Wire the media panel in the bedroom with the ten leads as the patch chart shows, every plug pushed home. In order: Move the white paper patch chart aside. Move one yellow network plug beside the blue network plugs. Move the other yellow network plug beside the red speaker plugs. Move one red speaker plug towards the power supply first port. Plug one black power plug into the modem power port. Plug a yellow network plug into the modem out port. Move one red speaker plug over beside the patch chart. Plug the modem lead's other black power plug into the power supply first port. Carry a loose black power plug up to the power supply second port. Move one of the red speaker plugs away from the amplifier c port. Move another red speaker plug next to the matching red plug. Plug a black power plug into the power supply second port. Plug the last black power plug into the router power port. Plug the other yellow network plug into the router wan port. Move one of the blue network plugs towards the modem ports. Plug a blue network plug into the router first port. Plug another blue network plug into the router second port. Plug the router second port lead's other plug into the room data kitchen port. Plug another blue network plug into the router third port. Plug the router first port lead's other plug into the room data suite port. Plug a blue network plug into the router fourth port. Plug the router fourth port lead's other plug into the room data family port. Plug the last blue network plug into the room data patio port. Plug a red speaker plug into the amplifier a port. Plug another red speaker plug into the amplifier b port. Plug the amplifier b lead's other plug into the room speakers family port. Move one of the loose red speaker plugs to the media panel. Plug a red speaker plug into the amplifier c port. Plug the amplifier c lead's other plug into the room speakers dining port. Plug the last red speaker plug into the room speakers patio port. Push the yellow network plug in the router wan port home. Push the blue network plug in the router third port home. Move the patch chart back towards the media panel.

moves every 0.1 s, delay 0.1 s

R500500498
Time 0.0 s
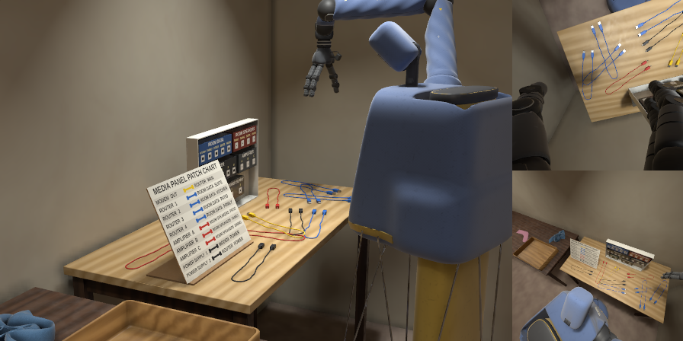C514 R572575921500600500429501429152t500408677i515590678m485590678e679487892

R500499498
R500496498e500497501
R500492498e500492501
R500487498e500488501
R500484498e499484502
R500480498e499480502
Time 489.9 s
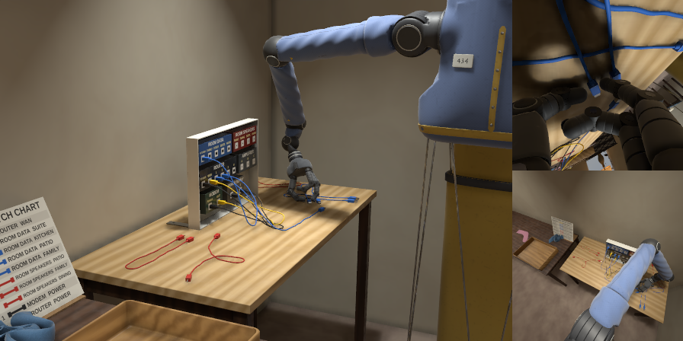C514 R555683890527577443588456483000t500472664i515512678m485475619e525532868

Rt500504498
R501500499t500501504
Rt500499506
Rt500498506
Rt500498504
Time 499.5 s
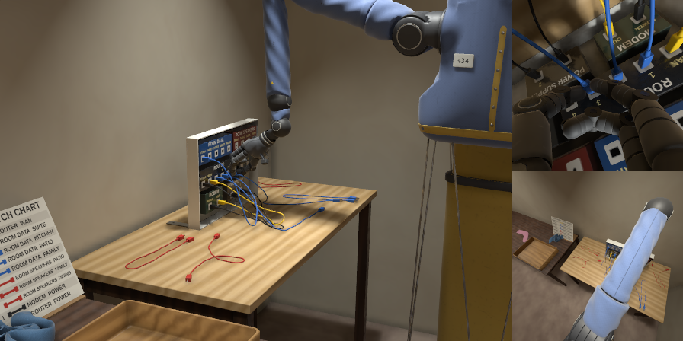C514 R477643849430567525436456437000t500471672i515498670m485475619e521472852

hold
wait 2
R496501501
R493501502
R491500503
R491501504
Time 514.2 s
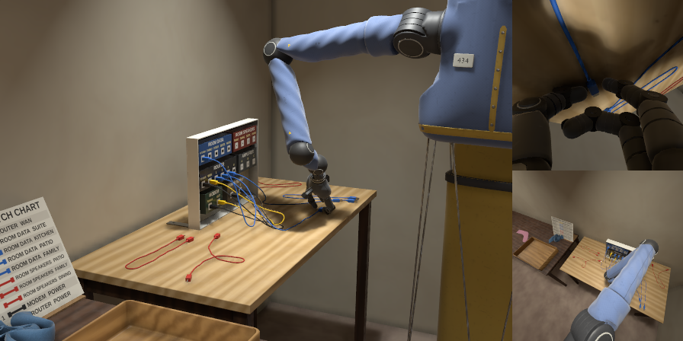C514 R564683859512577562440456566000t500473669i515516677m485475619e525535867

Rt500500499
R502501499t500500502
Rt500501503
R502501500t500500503
Rt500501501
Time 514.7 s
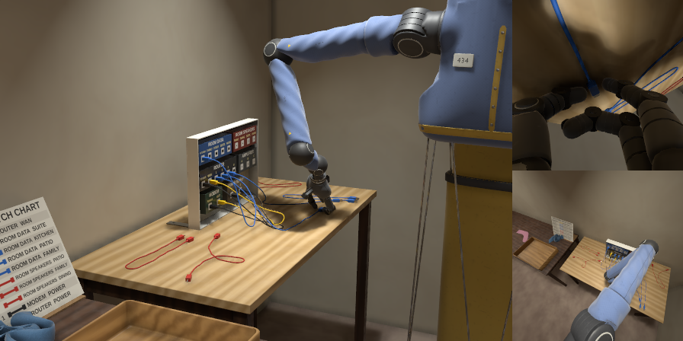C514 R564684859512577562440456566000t500473668i515516677m485475619e525535867

Rt500502499
Rt500503496
Rt500503495
Rt500499500
R501501499t500497504
R502501498t500496505
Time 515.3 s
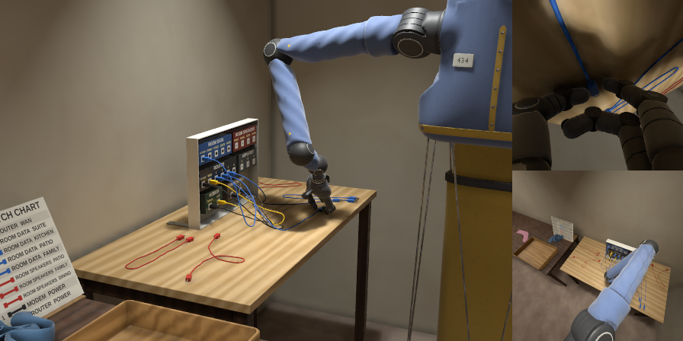C514 R564684859512577562440456566000t500476664i515516677m485475619e525535867

hold
hold
Rt500497499
Rt500497497
Rt500496496i500481490
Rt500497496i500476488
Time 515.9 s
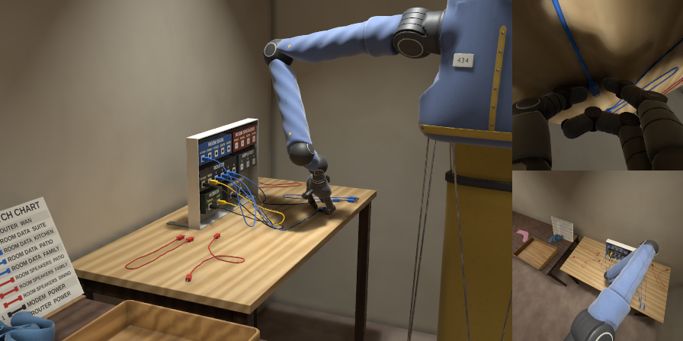C514 R564684858512577562440456566000t500474667i515516677m485475619e525536868

Rt500500501i500478488
Rt500503503i500483487
Rt500509503i500479484
Rt500513502
R501502501t500517499
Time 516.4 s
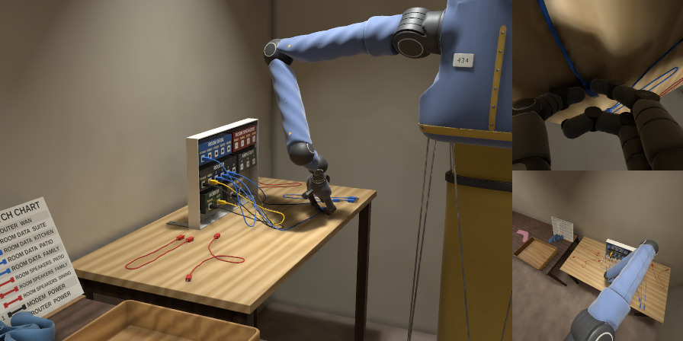C514 R564683858512577562440456566000t500471667i515499668m485475619e525535867

Rt500519496
Rt500519493
Rt500515493
hold
hold
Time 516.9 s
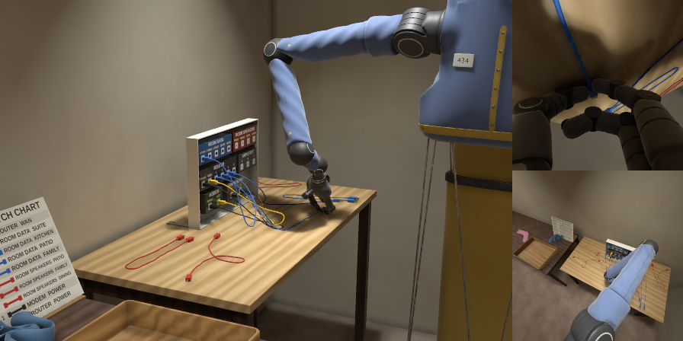C514 R564684858512577562439456567000t500475669i515501670m485475619e525535867

Rt500488503i500514508
Rt500487502i500518509
Rt500485500i500523509
R502502500500501500500t500486499i500512505
Rt500491498i500499501
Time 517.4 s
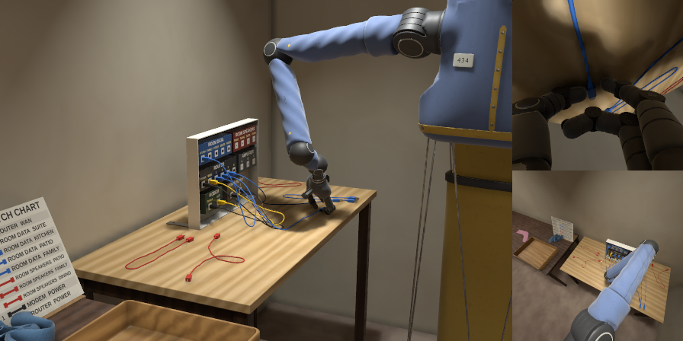C514 R564683859512577562439456567004t500470667i515519678m485475619e525535867

Rt500497498i500493499
Rt500504498i500492498
hold
hold
hold
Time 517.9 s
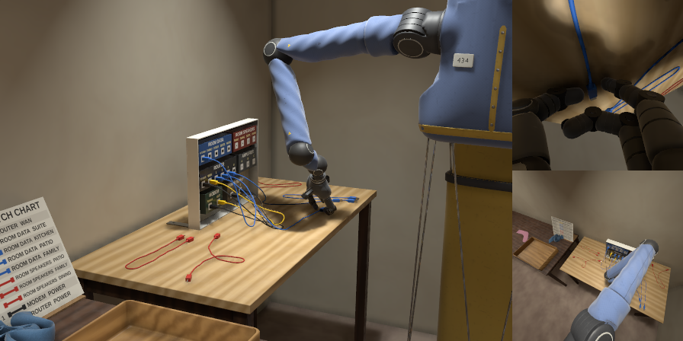C514 R565684859513577562440456567002t500470664i515513678m485475619e525535867

R501495500
R501489500
R501486499
R502487499
R502492500
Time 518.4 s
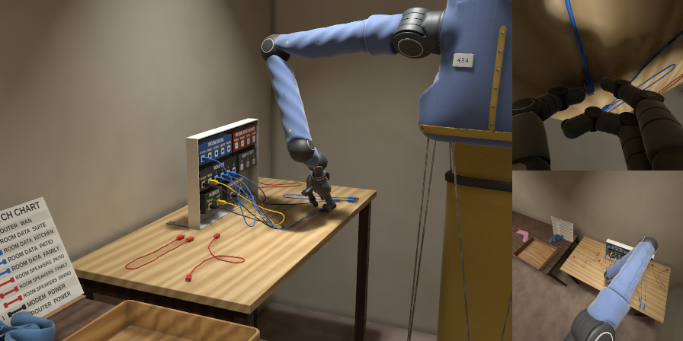C514 R564680858512577562440456567000t500471664i515512678m485475619e522531864

hold
R501500500
hold
hold
hold
